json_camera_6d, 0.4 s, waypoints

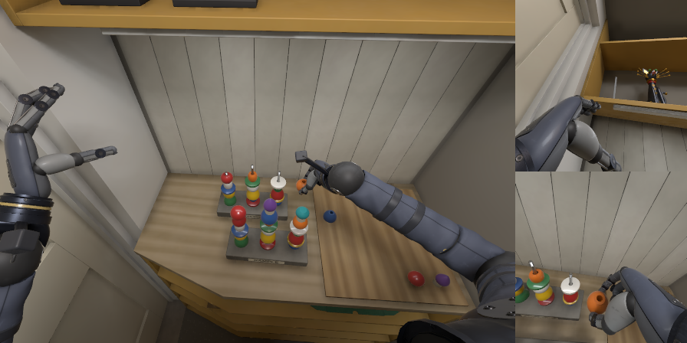R 143 40 710, -35 53 77, 35 -69 64, 24, tips 15 20 124, 16 72 125, 7 45 62, -10 42 56, -22 41 51. L -293 -82 394, 49 -62 62, 48 78 40, 96, tips 15 12 123, 21 -106 124, 4 -106 125, -13 -107 122, -28 -104 102. Camera 787, 0 -68 -73
{"right": {"position": [0.143, 0.040, 0.710], "rotation": [-0.868, -0.495, -0.051, 0.353, -0.686, 0.636], "gripper": 0.024, "thumb": [0.015, 0.020, 0.124], "index": [0.016, 0.072, 0.125], "middle": [0.007, 0.045, 0.062], "ring": [-0.010, 0.042, 0.056], "little": [-0.022, 0.041, 0.051]}, "left": {"position": [-0.293, -0.082, 0.394], "rotation": [0.729, -0.101, -0.677, 0.480, 0.780, 0.401], "gripper": 0.096, "thumb": [0.015, 0.012, 0.123], "index": [0.021, -0.106, 0.124], "middle": [0.004, -0.106, 0.125], "ring": [-0.013, -0.107, 0.122], "little": [-0.028, -0.104, 0.102]}}

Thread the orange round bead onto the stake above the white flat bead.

{"right": {"position": [0.090, -0.016, 0.735], "rotation": [-0.893, -0.439, -0.102, 0.274, -0.708, 0.651], "gripper": 0.008, "thumb": [0.016, 0.037, 0.120], "index": [0.018, 0.055, 0.121], "middle": [0.007, 0.044, 0.063], "ring": [-0.010, 0.042, 0.057], "little": [-0.021, 0.041, 0.051]}, "left": {"position": [-0.293, -0.082, 0.394], "rotation": [0.730, -0.101, -0.676, 0.481, 0.779, 0.402], "gripper": 0.096, "thumb": [0.015, 0.012, 0.123], "index": [0.021, -0.106, 0.124], "middle": [0.004, -0.106, 0.125], "ring": [-0.013, -0.107, 0.122], "little": [-0.028, -0.104, 0.102]}}
